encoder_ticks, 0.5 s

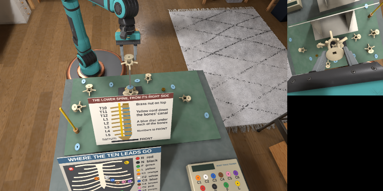R joints -81 -1 83 -14 80 -141, 211 622 370, 28 26 -92, 68 -74 0, 49. Base. Camera 672 1024 989, -45 -29 -84, -60 80 4
1123,2033,2994,1886,2961,443,49,0,0,2048

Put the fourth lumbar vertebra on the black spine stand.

1120,2020,3073,1873,2891,465,45,0,0,2048
